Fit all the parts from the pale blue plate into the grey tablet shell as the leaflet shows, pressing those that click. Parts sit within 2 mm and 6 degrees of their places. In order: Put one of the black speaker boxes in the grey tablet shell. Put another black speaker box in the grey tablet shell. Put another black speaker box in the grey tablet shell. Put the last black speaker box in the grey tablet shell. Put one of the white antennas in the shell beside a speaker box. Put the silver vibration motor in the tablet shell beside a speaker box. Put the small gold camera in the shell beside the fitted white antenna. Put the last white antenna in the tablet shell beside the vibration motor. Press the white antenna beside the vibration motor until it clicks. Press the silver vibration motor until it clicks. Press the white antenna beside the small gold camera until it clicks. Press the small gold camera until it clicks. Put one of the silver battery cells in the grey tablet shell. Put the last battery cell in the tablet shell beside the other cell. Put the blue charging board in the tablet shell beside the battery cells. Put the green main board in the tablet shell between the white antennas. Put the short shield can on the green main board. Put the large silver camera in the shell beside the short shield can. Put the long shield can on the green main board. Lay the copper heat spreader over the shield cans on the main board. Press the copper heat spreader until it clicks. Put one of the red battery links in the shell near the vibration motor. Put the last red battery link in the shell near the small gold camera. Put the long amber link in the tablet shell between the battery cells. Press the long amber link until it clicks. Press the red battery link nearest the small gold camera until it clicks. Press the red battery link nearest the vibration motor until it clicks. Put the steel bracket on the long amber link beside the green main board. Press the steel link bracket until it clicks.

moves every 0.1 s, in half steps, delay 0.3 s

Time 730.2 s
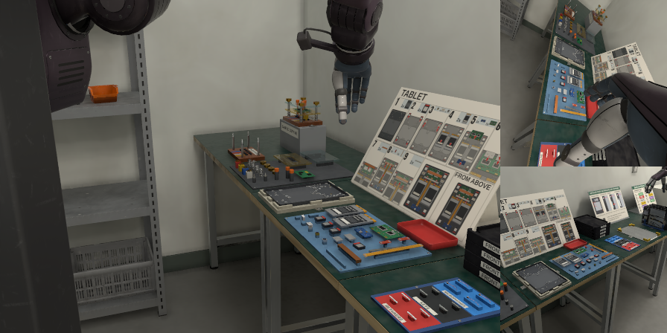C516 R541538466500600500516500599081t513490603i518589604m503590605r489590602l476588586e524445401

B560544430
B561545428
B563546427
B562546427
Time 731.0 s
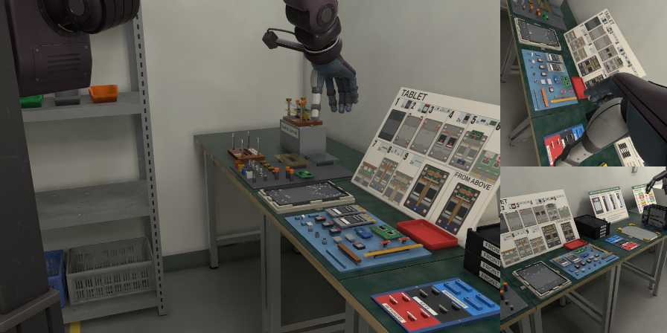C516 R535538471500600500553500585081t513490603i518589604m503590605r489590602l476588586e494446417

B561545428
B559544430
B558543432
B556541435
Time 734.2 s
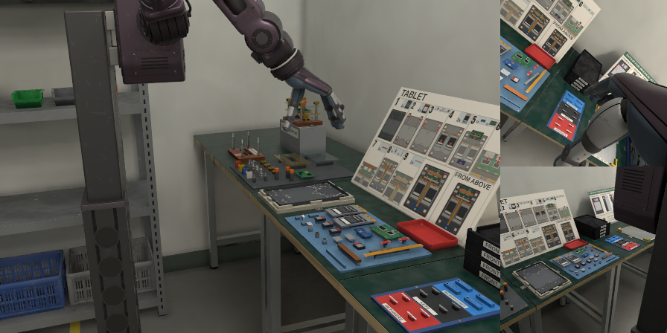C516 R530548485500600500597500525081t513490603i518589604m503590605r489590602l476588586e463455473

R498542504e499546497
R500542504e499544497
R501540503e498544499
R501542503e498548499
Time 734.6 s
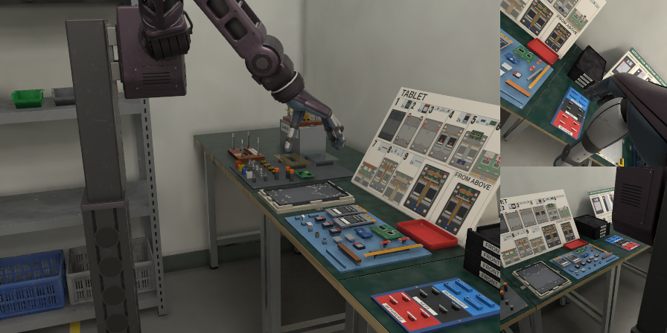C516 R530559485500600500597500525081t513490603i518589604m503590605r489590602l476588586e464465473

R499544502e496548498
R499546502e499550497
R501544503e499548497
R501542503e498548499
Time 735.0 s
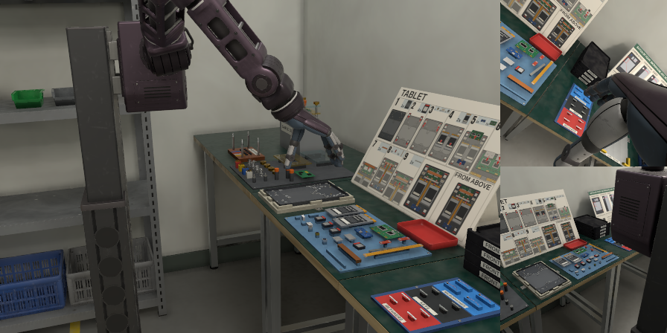C516 R530567485500600500597500525081t513490603i518589604m503590605r489590602l476588586e464474473

R500544504e498550499
R498546504e499550497
R501546503e500550496
R501544503e499546497
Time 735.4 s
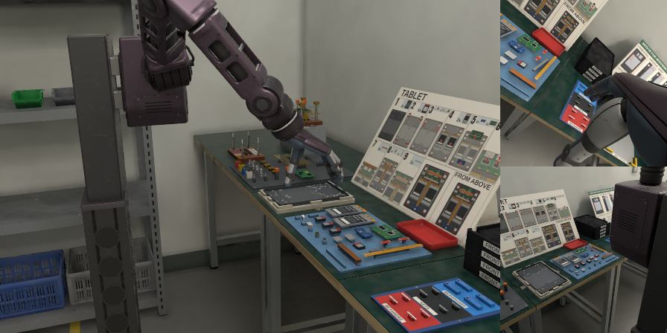C516 R530577485500600500597500525081t513490603i518589604m503590605r489590602l476588586e464483473

R501542503e498546499
R499544502e498546499
R499542502e496548498
R499544502e497550496
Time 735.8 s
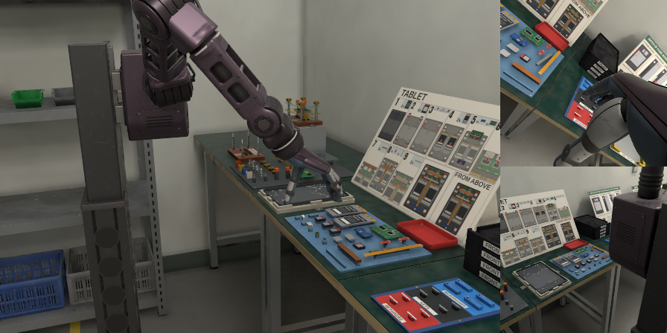C516 R530586485500600500597500525081t513490603i518589604m503590605r489590602l476588586e464492473

R501546503e499548497
R501544503e501546498
R501544503e499546497
R499542502e499546497
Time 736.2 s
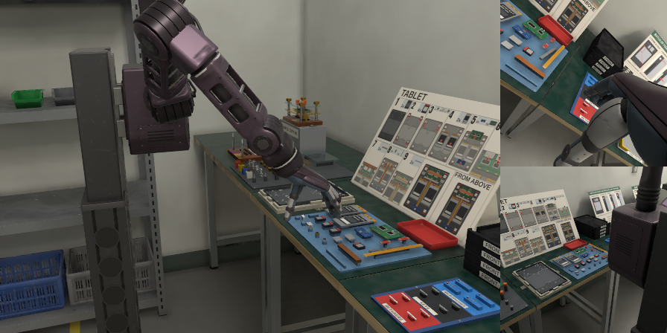C516 R530594485500600500597500525081t513490603i518589604m503590605r489590602l476588586e464501473

R499540502e498544499
R501542503e498546499
R501544503e498548499
R501546503e499550497
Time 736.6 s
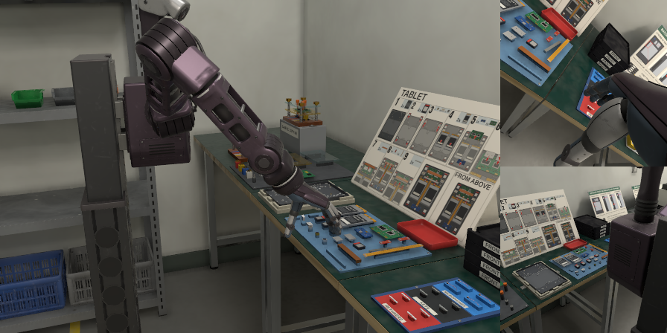C516 R530604485500600500597500525081t513490603i518589604m503590605r489590602l476588586e464510473

R499544502e499548497
R499544502e499546497
R499542502e498544499
R501540503e496546498
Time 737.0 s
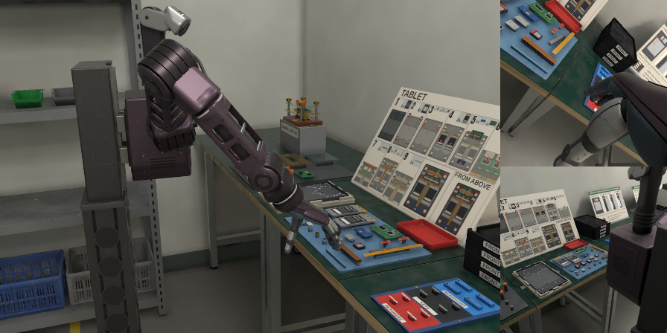C516 R530612485500600500597500525081t513490603i518589604m503590605r489590602l476588586e464519473

R501534503e494542499
R501528503e493538501
R499520502e494528499
R499512502e496518498
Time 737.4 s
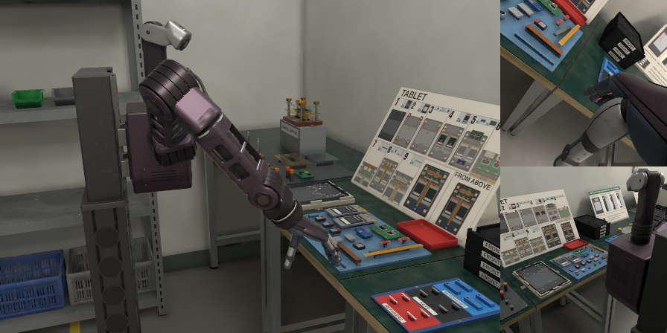C516 R530621485500600500597500525081t513490603i518589604m503590605r489590602l476588586e464528473

hold
hold
hold
R501482503
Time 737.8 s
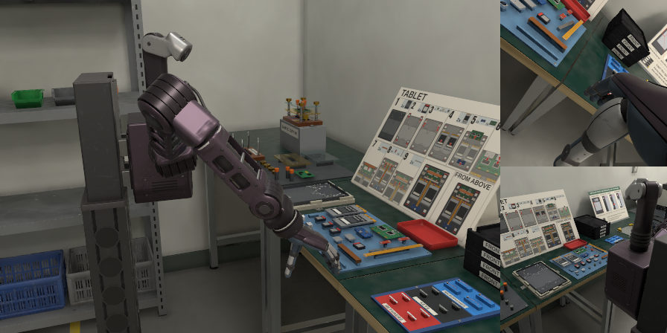C516 R530626485500600500597500525081t513490603i518589604m503590605r489590602l476588586e463533473

R501460503
R501438503
R499430502
R499440502
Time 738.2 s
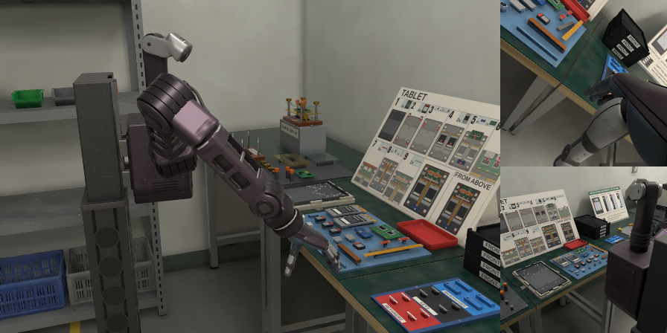C516 R530624485500600500597500525081t513490603i518589604m503590605r489590602l476588586e462533474

R501454503
R501476503
hold
hold
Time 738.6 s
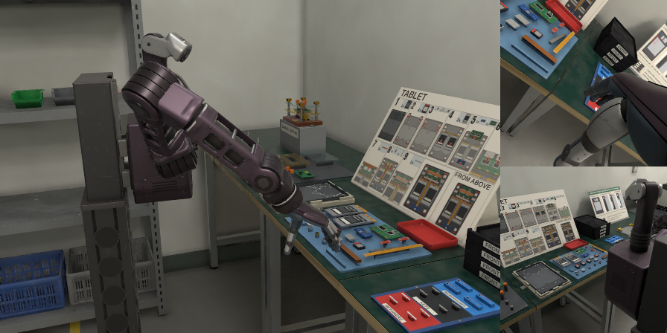C516 R530611485500600500597500525081t513490603i518589604m503590605r489590602l476588586e455528477

R501500503
hold
R501500503
R504502505504502497500
R509506509510504494500e501514489
R514510516517506489500
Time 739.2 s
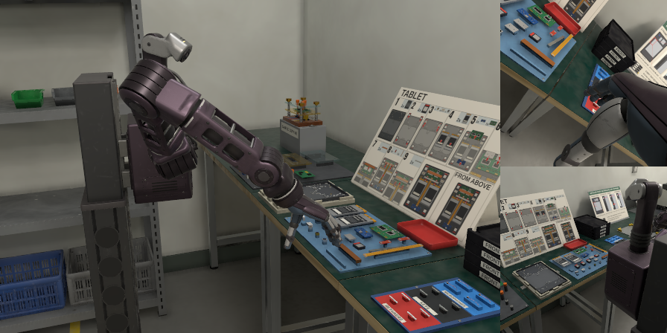C516 R530609485500600500597500525081t513490603i518589604m503590605r489590602l476588586e454527477

R520512522523508485500
R528514528531512480500
R535516536538514479500
R543518547541516476500
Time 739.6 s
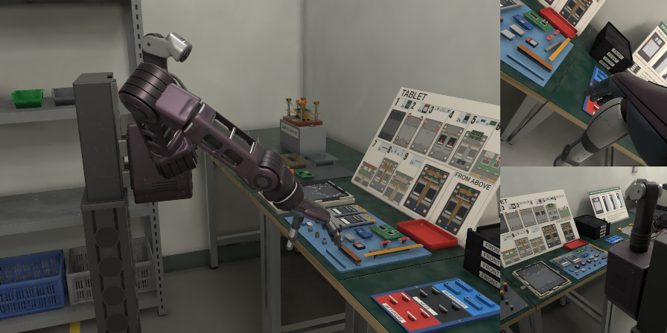C516 R532610486504600507597495522081t513490603i518589604m503590605r489590602l476588586e454529475

R554518557545516478500
R559516569546516481500
R565516583546516485500e543606473
R567514602544514489500e558612483
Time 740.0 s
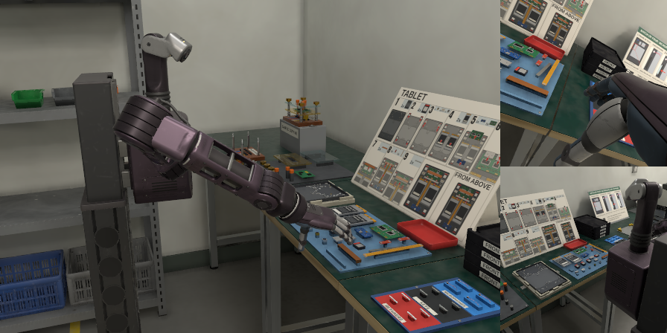C516 R539613494520593530597476510081t513490603i518589604m503590605r489590602l476588586e452544467

R565512619539508498500e579604495
R563504636534502504500e597588512
R553496651525496508500e610570527
R540490660514490512500
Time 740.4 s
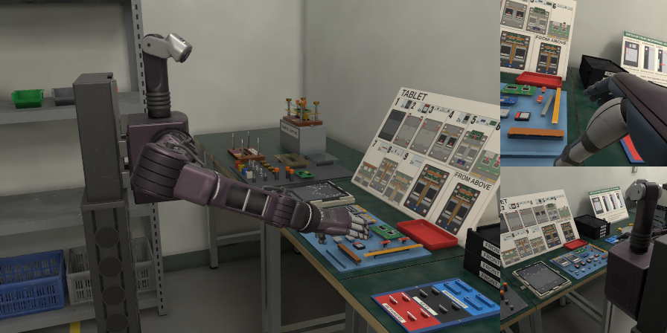C516 R552616511534577554594466490081t513490603i518589604m503590605r489590602l476588586e461564461

R522484664503482515500e617534553
R503482661492478516500e619490566
R488478651479474514500
R473478632468474510500
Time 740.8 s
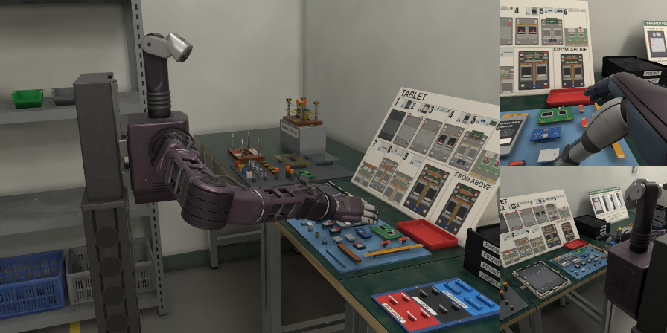C516 R562616536530567568595472485081t513490603i518589604m503590605r489590602l476588586e483580466

R460482608460472509500
R457482584454474506500e565394580
R458486560451478504500e548374581
R462484535448484500500e529384575
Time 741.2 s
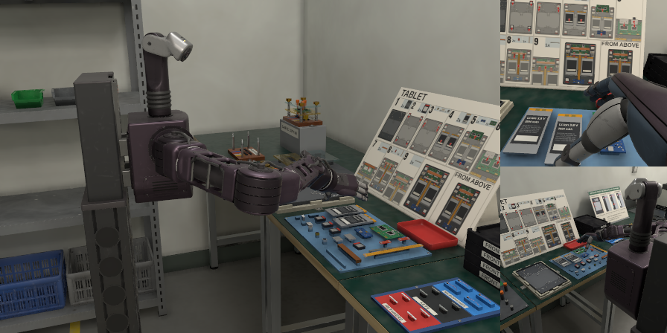C516 R561613571510577563599484505081t513490603i518589604m503590605r489590602l476588586e505577481

R463486519451486500500e516414565
R470488505455488500500e506426555
R479488498461492498500e500436547
R482488495468496497500e495446540
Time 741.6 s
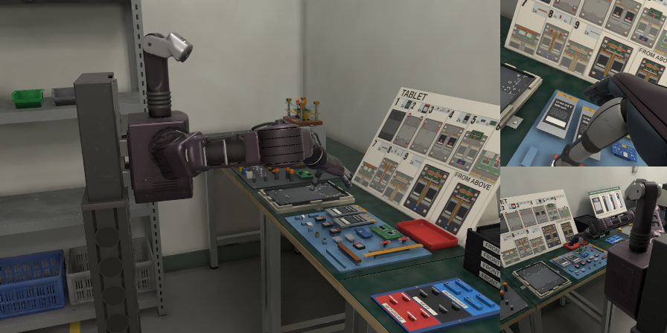C516 R553611582500592539597491523081t513490603i518589604m503590605r489590602l476588586e516557497

R487490495477498497500e494460529
R491494495485498499500e495476518
hold
R498498499
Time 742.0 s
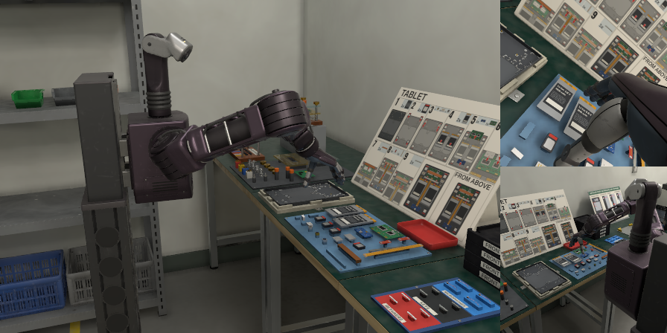C516 R547609582499600507595498532081t513490603i518589604m503590605r489590602l476588586e516544507

hold
hold
hold
hold
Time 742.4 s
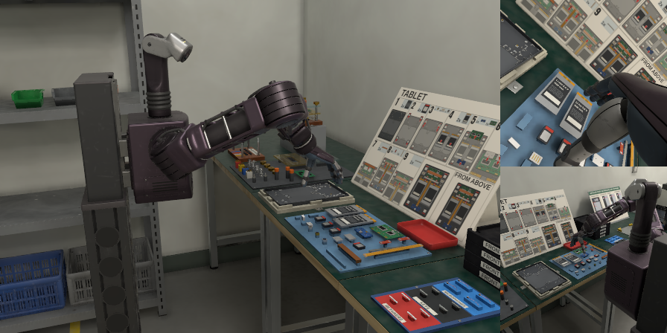C516 R546608581500600500595500533081t513490603i518589604m503590605r489590602l476588586e515541509

hold
R497500501
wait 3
Rm500498500
Ri498500500m500483498r500489501l500497502
Ri496500500m500460486r500467495l501480506
Ri496500500m501453466r501449473l505453495
Ri497500500m502467462r502458459l506449470
Rm501487473r502480461l504469461
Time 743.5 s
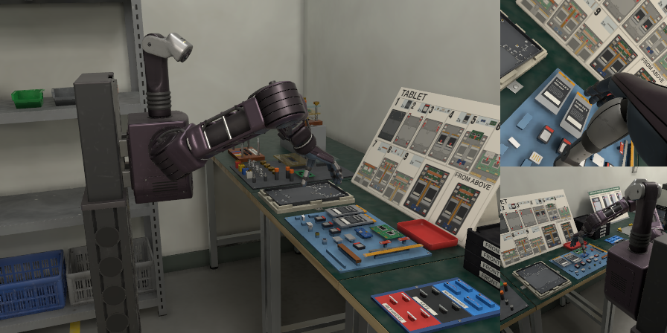C516 R546608581500600501595500533081t513490603i517589604m503578604r490583603l476586587e515541509

Rr501495482l501493471
Rm500500496l500500490
Rt500502501i500498501r500500497l500501496
R501512494t500509500i500491499
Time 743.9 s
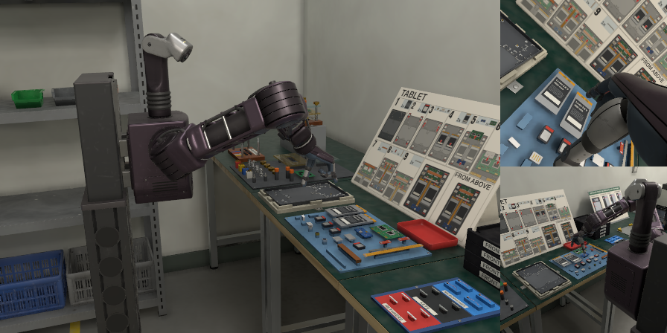C516 R546608581500600501595500533061t513489603i513589604m505537565r492534560l482531557e515541509

R505532482t500512496i500489497
R512556468504500502500t500511494i500487490e508554463
R517572457505500503500i500489488e507572452
R516580456i500490491e504574453
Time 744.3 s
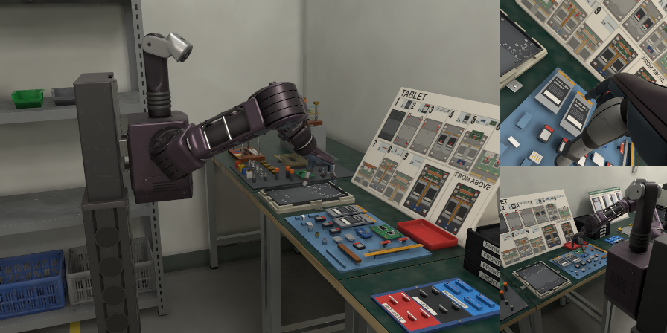C516 R547610580500600501595500533053t512493604i513582605m505537562r492534556l482533551e515541509

R512584463504500500500i501491496e503576463
R506572479t499496490i500498499e504568475
R503554490t499503488i500496500
R499532497t500510491
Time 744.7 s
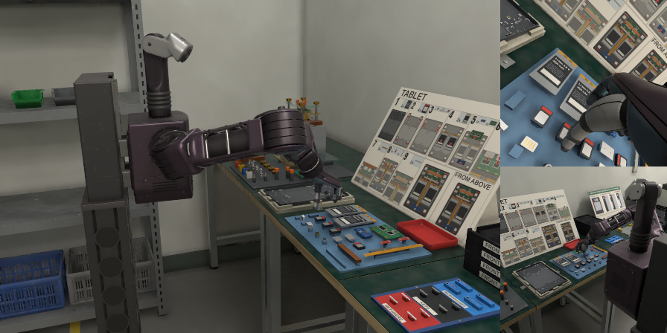C516 R550622573498600503595501533031t514509606i513568593m505537562r492534556l482533550e517554501

Rt500510495
Rt500502500i501495499r500500499
Rt500497500i500500499
Rt500501499i500498499
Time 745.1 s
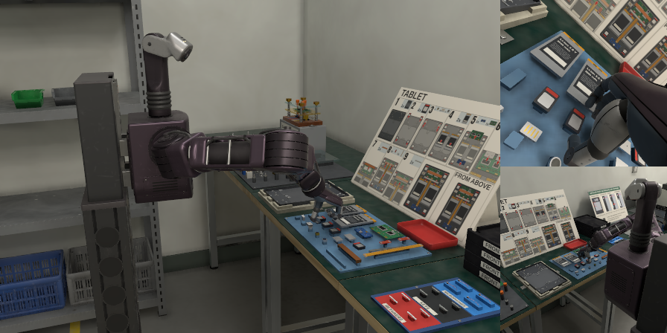C516 R551634569498600504594500533025t513512592i514562592m505537562r492534556l482533550e518564498

R499500502t500501498i500502500
R501506503t500504498i500498499
R501510503t501509498i501492498m501500497r500500498l500500498
R501512503t501513497i502488496l501500498
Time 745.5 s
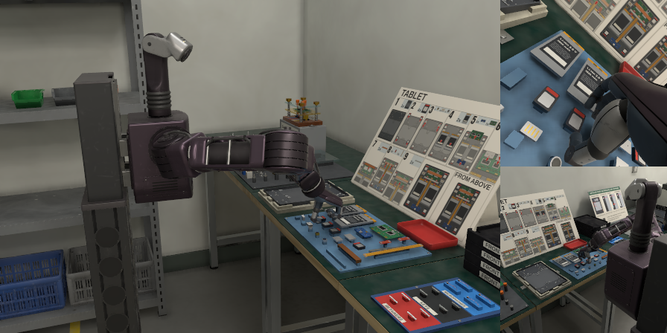C516 R551634569498600505595500533022t513514591i514560591m505537562r492534555l482533550e518564498

R499510502t500500501i499504502m500500501r500500501l501500500
Ri499509503m500500502l500500501
hold
Rt500496501m500500501
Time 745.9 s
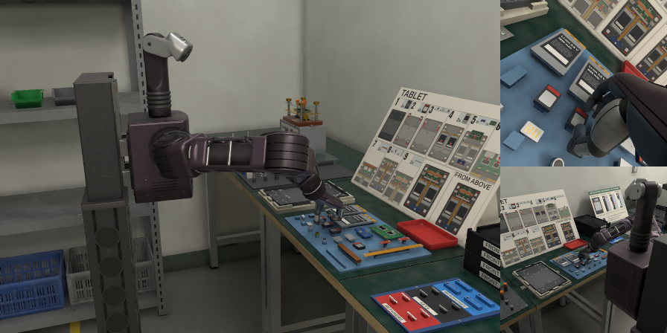C516 R551636570498600505595500533008t514524589i515551588m506537560r492533554l482533549e518565498

hold
hold
hold
R499502502
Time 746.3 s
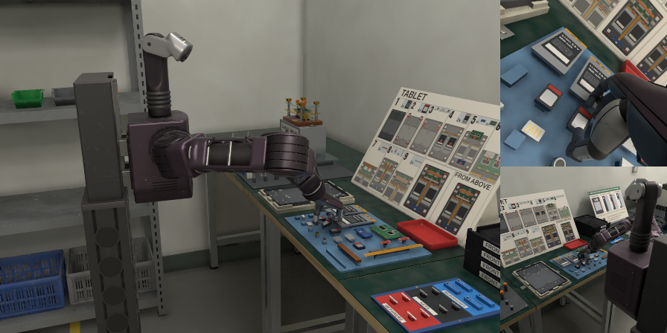C516 R551637570498600505595500533019t513518590i514562592m505537562r492534556l482533550e518566498

hold
hold
R499502502
Ri500497500
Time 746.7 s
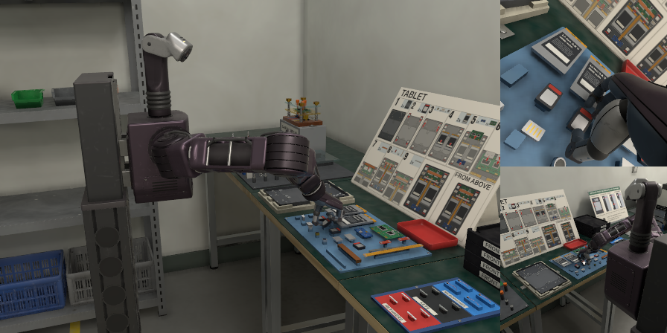C516 R551637570498600504595500533020t513517590i514562592m505537563r492534556l482533550e518566498

Ri500495500
Ri500495500
Ri500495500
Ri501495500
Ri501495500
Ri501495500
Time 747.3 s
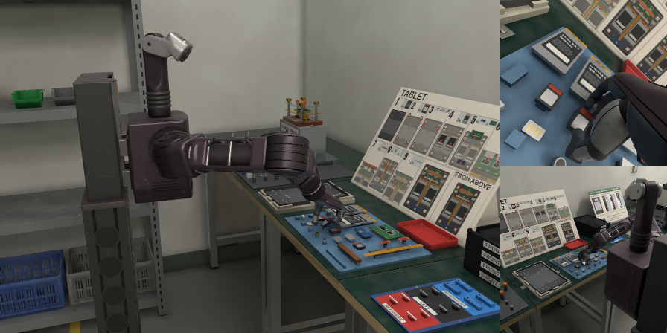C516 R551637570498600504595500533018t513517590i514557592m505537563r492534556l482533550e518566498

Ri500495500
Rt500501500i500499499
Rt500504499i500497498m500500499r500500499l501500499
Rt501505499i501497497m500500497r500500497l501500498
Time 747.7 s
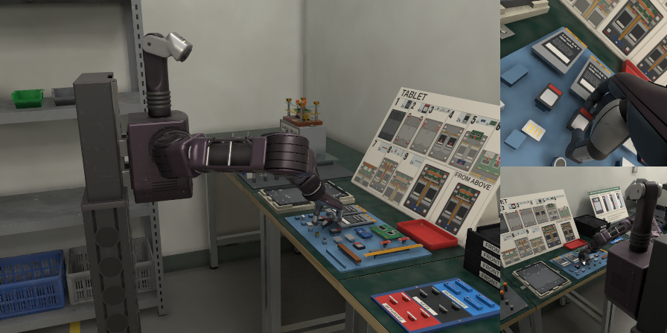C516 R551637570498600504595500533015t513517590i515553592m505537562r492534556l482533550e518566498

R499496502
R501486503m500500497l500500498
R504472513t500503500i500497500m500500497r500500498l500500498
R507460526501500498500t500503500i500497500r500500498l500500498
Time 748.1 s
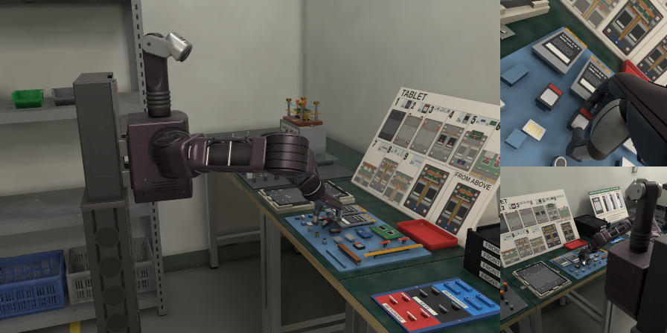C516 R551637570498600504595500533013t514518590i515551592m505537561r492534555l482533549e518566498

R514466552502500496500t500503500i500497500m500500497r500500498l500500498
R524484580501500494500t500504501i500497502m500500505r500500504l500500504e533490571
R531498601501500494500t500504501i500497502m500500506e540496597
R525500587503500495500t500504501i500497501e530498583
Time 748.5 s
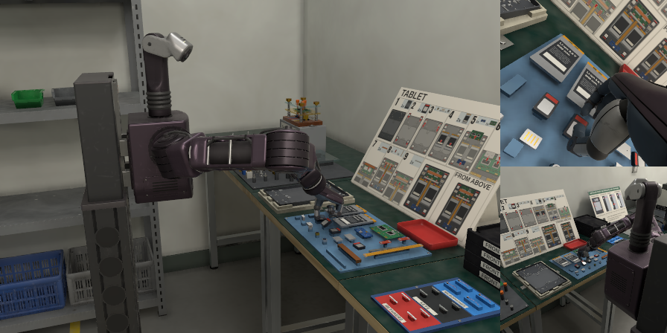C516 R551633571498600505595500533007t514522590i516547590m505537557r492533552l482533547e519563500

R513498545t500505500l500500501e513502540
R502498510t500505500
R496500498501500498500t500505500
R497500501t500505500
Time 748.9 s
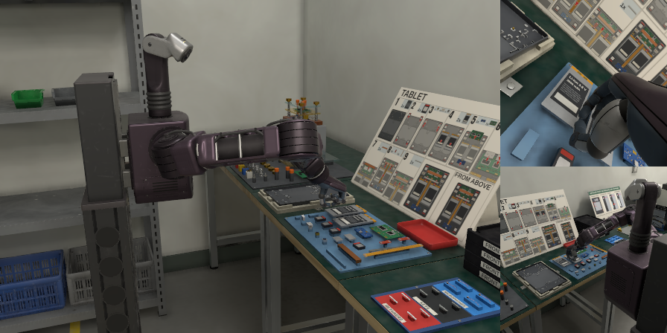C516 R557630589502600506594496533000t514527591i516543592m506536562r492533555l482533550e525562516

Rt500505499
Rt500502498i500498498
Rt501502498i501496498m500500498r500501498l500500498
R497492501m500500497r500500498
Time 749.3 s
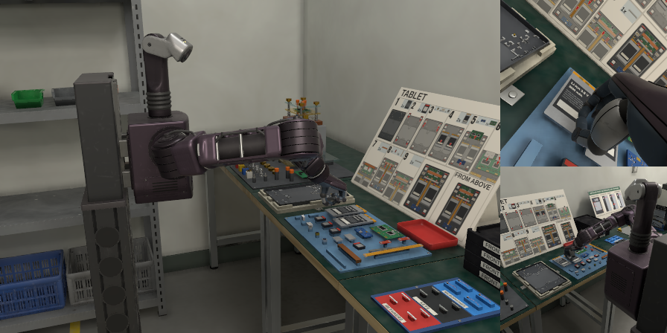C516 R558630590503600507594495532000t514532591i516543592m506536562r492533556l482533550e526562517

R496478500r500500497
R489460499497500501500m500500498r500500498l501500498
R478446495i500498498m500500498
R466442492495500502500r500501499l500501498
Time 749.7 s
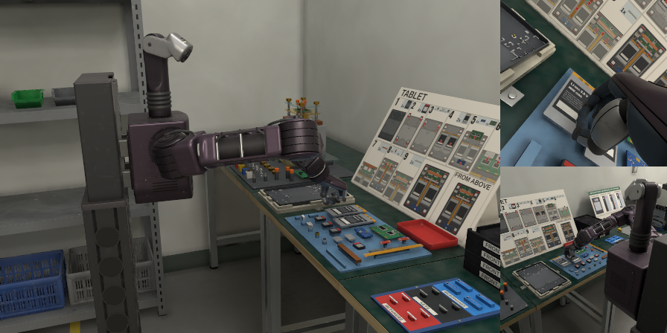C516 R558630590503600507594495532000t515533590i516542592m506537560r492534554l482533549e526562517

R459446488492500503500r500501499
R461454489491500504500e485458494
R468464493494500504500
R478476495496500503500
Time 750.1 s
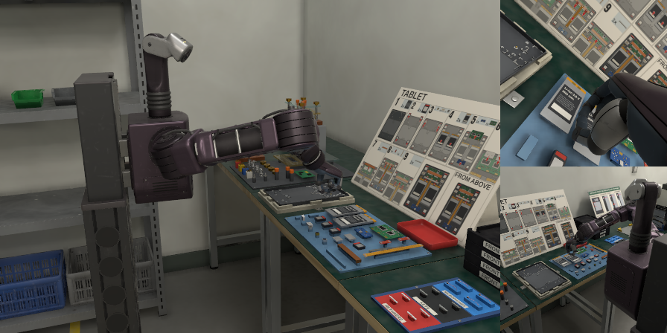C516 R553619588502600504595497532000t515533590i516542591m506537558r492534552l482534546e524556514

R487488498t500502499
Ri500499499
hold
hold
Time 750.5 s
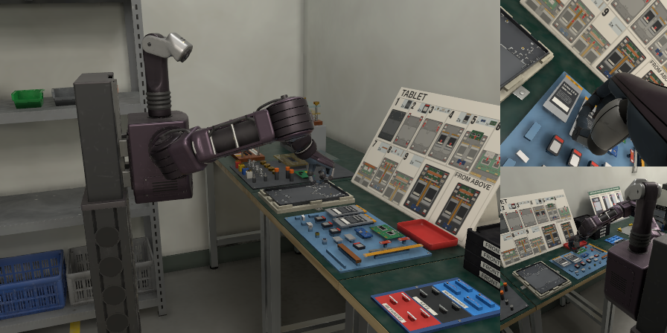C516 R547613586500600500595500533000t515533590i516542591m506537558r492535551l482534546e521549513

R499516488
R503534472t500498500i500502500l500500501
R508552454504500502500t500491501i499511501m500500502r500500502l501499502
R510562445t499485501i498518501l500499503
R512566441504498500500t499486501i498517500e485546445
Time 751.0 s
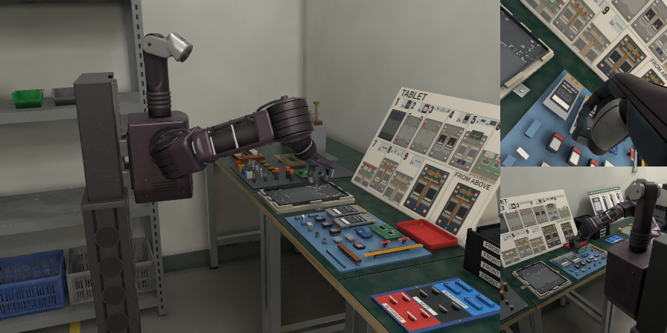C516 R547615585500600500595500533000t514533590i516543591m506537558r492535551l482534546e521550512

R510564445504498500500m500500503r500500502e483542453
R506552462t500497499i499503500l500500501
R502540479
R501522494i500499500r500499501
